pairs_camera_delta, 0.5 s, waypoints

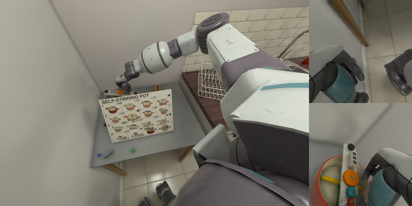R -238 -111 869, 5 53 84, -87 -39 29, 22, tips 24 29 133, 25 88 136, 8 54 92. L -201 747 643, 27 84 47, 53 28 -80, 30, tips 21 -33 153, 30 -83 154, 6 -83 155. Base. Head -36 51. Camera 1532, 0 -63 -78

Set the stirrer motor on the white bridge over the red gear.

R: position x=+0 y=+0 z=+0 rotation rx=+0.0 ry=+0.1 rz=-0.1 grip=+1 thumb thumb_x=+0 thumb_y=+0 thumb_z=+0 index index_x=+0 index_y=+0 index_z=+0 middle middle_x=+0 middle_y=+0 middle_z=+0 | L: position x=+0 y=+0 z=+0 grip=+1 thumb thumb_x=+0 thumb_y=+0 thumb_z=+0 index index_x=+0 index_y=-1 index_z=+0 middle middle_x=+0 middle_y=+0 middle_z=+0 | base forward=+0 left=+0 turn_left=+0.0
